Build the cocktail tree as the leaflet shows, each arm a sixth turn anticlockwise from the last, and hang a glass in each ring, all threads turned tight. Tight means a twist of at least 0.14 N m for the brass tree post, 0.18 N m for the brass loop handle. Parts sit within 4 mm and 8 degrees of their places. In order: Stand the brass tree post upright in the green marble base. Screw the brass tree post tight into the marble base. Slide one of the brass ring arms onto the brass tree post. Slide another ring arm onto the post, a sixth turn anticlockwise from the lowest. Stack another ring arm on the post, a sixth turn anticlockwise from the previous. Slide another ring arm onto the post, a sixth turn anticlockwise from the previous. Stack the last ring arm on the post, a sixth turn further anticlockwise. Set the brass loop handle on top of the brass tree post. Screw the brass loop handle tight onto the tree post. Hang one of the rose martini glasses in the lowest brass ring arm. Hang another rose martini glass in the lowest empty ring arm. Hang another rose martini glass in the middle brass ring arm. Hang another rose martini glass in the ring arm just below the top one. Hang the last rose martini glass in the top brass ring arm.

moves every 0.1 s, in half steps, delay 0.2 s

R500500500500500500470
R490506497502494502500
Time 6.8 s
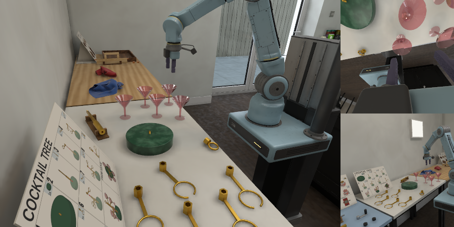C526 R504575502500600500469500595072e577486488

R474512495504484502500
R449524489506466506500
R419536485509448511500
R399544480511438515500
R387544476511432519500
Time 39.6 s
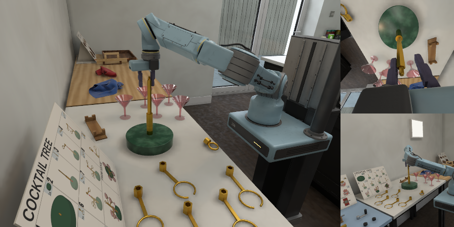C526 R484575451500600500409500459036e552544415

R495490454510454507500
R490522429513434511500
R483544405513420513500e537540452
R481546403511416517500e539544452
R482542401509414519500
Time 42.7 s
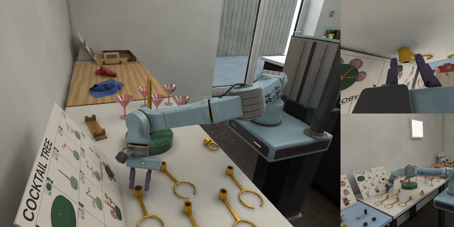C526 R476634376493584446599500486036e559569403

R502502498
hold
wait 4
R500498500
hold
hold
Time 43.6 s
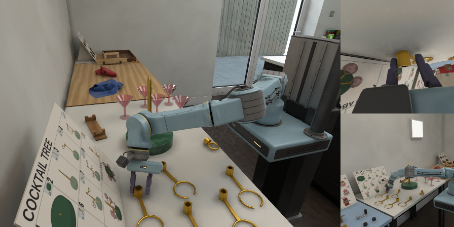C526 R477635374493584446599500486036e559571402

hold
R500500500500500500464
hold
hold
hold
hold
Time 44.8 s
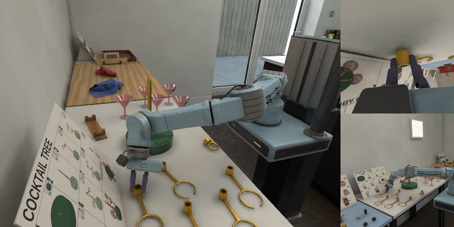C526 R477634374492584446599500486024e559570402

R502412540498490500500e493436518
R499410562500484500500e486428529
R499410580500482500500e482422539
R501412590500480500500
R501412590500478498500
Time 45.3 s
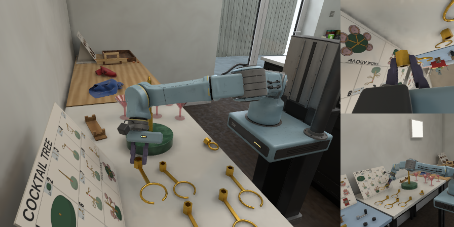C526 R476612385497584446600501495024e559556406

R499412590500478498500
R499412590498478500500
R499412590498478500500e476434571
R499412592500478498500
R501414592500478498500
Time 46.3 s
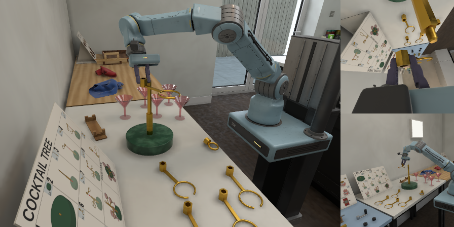C526 R476565435519584449594500534024e547518444

R499486562500488500500
R500504534e489504517
R501508512500498500500
R500506504
hold
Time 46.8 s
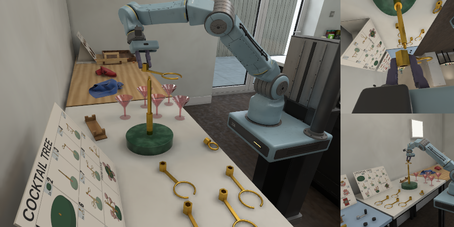C526 R476559452524584450590501544024e543514460

R500500500500500498500
hold
hold
R506500494
R513504489
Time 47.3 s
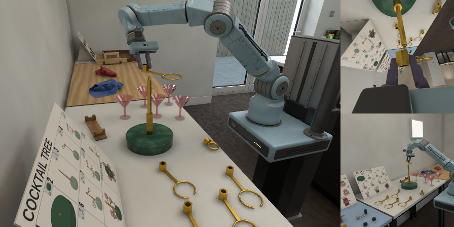C526 R476559452525584451589500545024e543514460

R517506485500498498500
R517508485
R513510489
R508510492
R504516498
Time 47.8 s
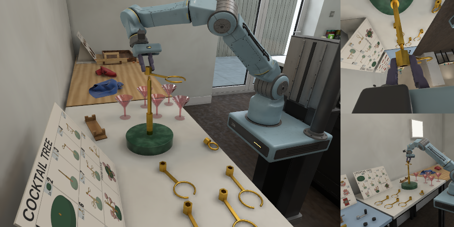C526 R479561449525583451589500545024e546513457

R502522500
R500524500
R500528500
R500534500
R500544500
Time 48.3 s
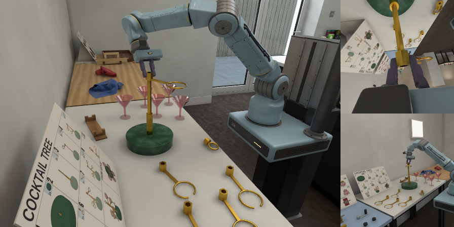C526 R480567448525583451589499545024e546513454

R500560500
R500572500e483532475
R500578500
R500576500
R500572500
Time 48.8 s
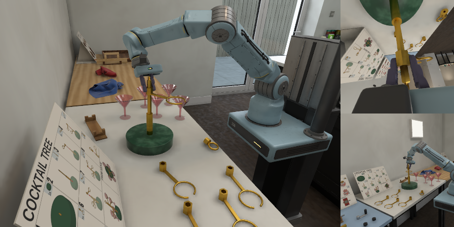C526 R480582448526583451589499545024e543519450

R500566500
R500548500
R500530500
R500518500
R500510500
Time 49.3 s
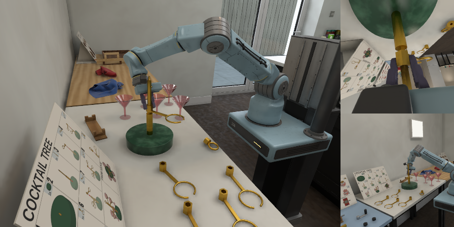C526 R480599448526583451589499546024e539527446

R500504500
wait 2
R498504498500500500512
R496502500
R492488506
R485472513
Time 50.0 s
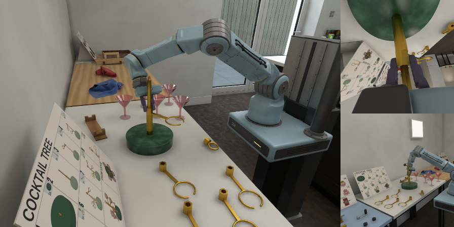C526 R480601448526583451589499546025e538528446

R469464518
R453468515500496500500
R442488493500488500500e462542528
R440508461500480500500
R458520422500472500500
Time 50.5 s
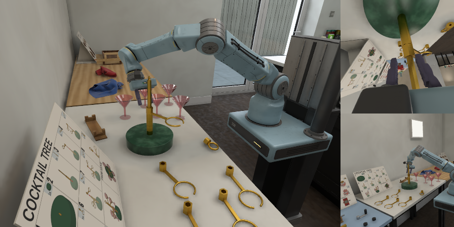C526 R473595451526583452588499547036e534529452

R484518399500466502500
R513516385500462502500
R535520384500460502500
R552528395500460502500
R562540403500462502500e530514428
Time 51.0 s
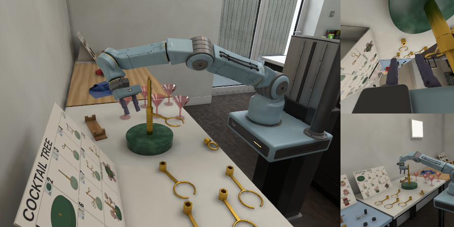C526 R466598430538584461572499569036e527544451

R565560422500464500500
R567574442500468500500
R562582461498478500500
R555584475500488500500
R537564488
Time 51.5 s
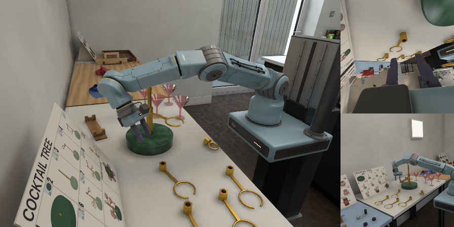C526 R482612407549584476544500590036e535548433

R522538493500498500500
R510518497
hold
hold
hold
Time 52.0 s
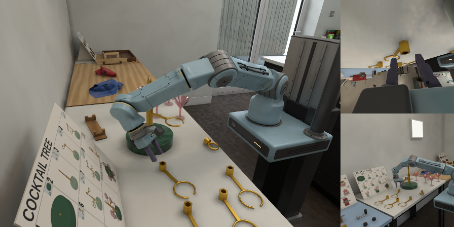C526 R491626403550584479539500592036e540550426

R506508498500502500500
R512518499e511504487
R516524497e513510481
R518528495e513508483
R518528497
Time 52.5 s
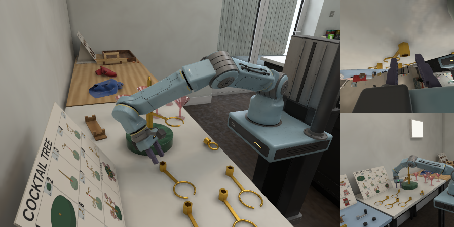C526 R493629403550584478540500592036e541551424

R516524497
R510516499
R506508500
hold
hold
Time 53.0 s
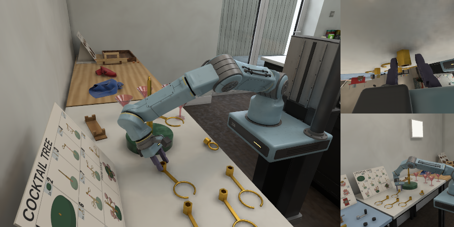C526 R497635402550584478540500592036e543552421

hold
R500500500500500500464
hold
hold
hold
hold
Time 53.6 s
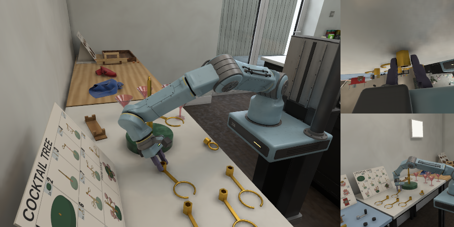C526 R497635402550584478540500592024e543552421

hold
R500496500
R500488502
R499468510500492500500
R497442522500478500500
R492416536500464500500
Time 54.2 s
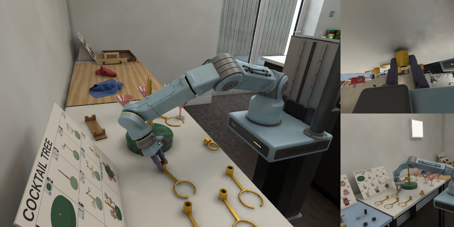C526 R497633403550584479539500592024e543552421

R491400552500452500500
R489394559500446500500e496446540
R489390561500442500500e498448540
R487390561500440498500e500450542
R486390563500440498500e504450540
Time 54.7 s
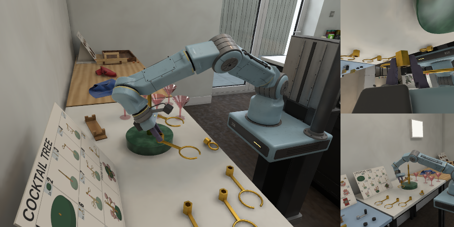C526 R495609415554584500500500600024e543539429

R484390563500440500500e508450539
R487392561500442500500e512454535
R484390563500442498500e514456533
R484390563500440498500
R485404555500446500500
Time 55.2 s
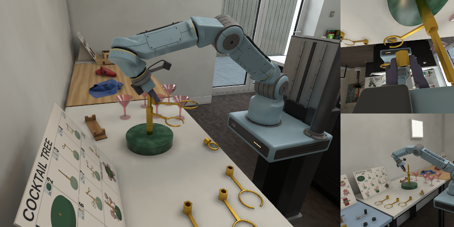C526 R491579431546584528447500585024e544525439

R487426545502454500500
R490456533502468500500
R495484518500482500500
R498500508
R500502502500498498500
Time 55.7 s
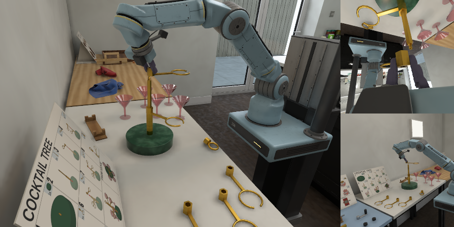C526 R487559444531584545417500556024e549515446

hold
hold
hold
R498502508502500500500
R495502516
R493504522502500498500
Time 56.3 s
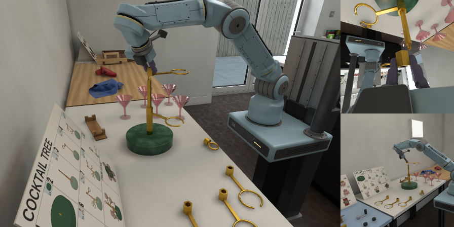C526 R487560444530584545416501555024e549514446

R493506522504500498500
R493508518
R495510510
R500516504
R500522500
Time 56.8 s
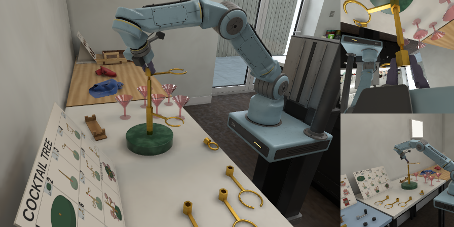C526 R485562449531583547416500555024e548515448

R500524500
R500526500
R500536500
R500548500
R500564500
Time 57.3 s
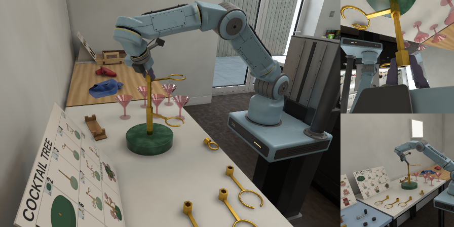C526 R485568450531583547416500555024e548515448

R500576500
R500576500
R500568500
R500552498
R500534498
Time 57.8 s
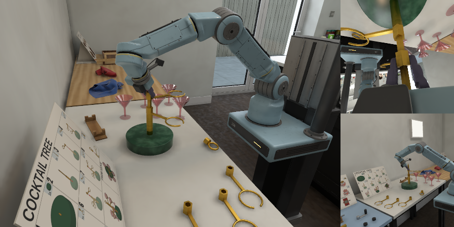C526 R485587450531583547416500555024e545519446

R500518500
R500512500
hold
hold
R500504498500500500512
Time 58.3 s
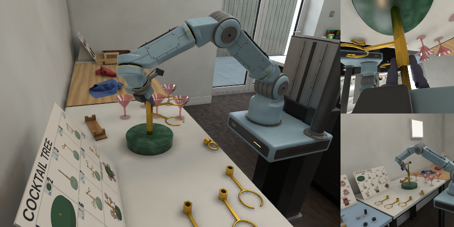C526 R485594450531583547416500555024e543522445

R500500496
R499488490
R497474482
R502466470
R512464459
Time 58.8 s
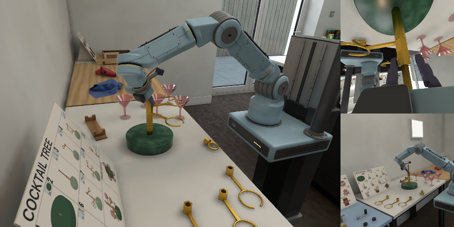C526 R485593448531583547416500555036e543522445

R539482448500506500500
R563506441500516498500
R582524434500534498500e534486470
R588536427500552500500e532492468
R587544419500566500500e526498471
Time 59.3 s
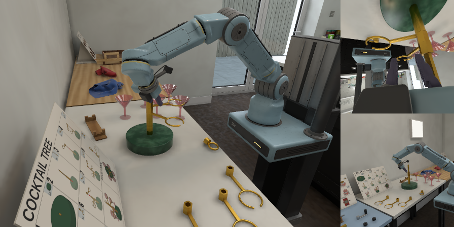C526 R495589435535583544422500562036e548519441

R581548416498576500500e524500473
R579552416498582500500e528500470
R577556418500584500500
R578562426500584500500
R581564440500584502500
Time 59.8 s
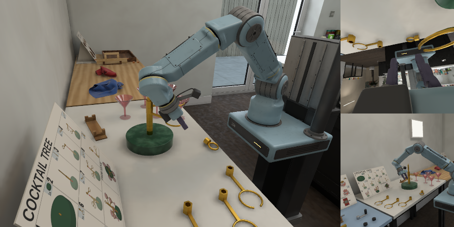C526 R518602413554583513477500597036e556518432

R586562463500582502500
R587560479500578502500e549474489
R579558492500568502500e536480494
R568552498500554500500
R548542497500532500500
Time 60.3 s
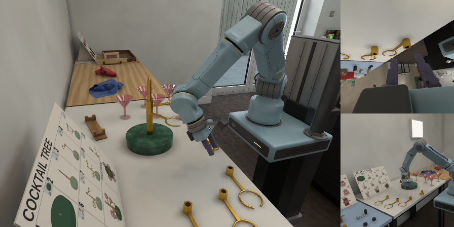C526 R541619401548584473549500587036e569514425

R524528495500514500500
R510514497
hold
R500500500
hold
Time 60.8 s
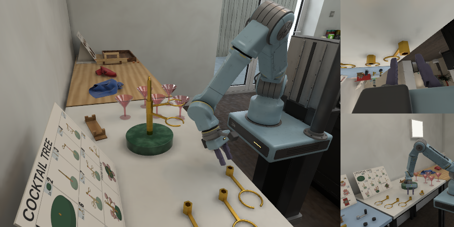C526 R550627401541584464566500575036e573514422

hold
R502506498500502500500
R506516494
R510524493
R511526491
R513526491
R514522493
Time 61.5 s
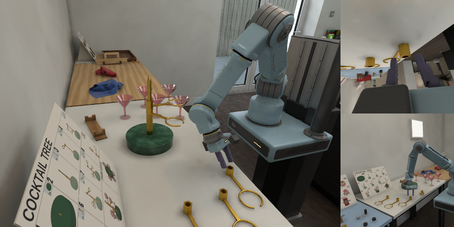C526 R551630400541584463567500574036e572516420

R512516497
R508508500
hold
R500500500
hold
